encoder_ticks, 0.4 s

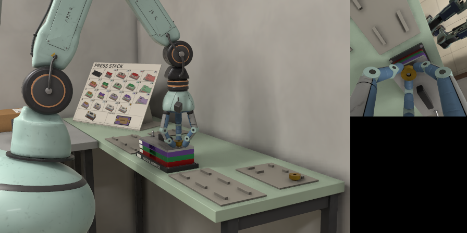R joints 31 6 132 9 33 -136, 274 -175 80, 0 0 -100, -15 99 0, 23, tips 0 -20 146, 17 8 145, -17 10 145. Torso joints 206. Base. Camera -693 -953 374, 76 62 -17, 63 -78 -2
2398,2121,3544,2149,2429,495,23,0,-20,146,17,8,145,-17,10,145,206,0,0,2048

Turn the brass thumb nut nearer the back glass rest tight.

2397,2121,3543,2147,2432,1083,8,0,1,135,-9,-5,128,8,-6,128,206,0,0,2048
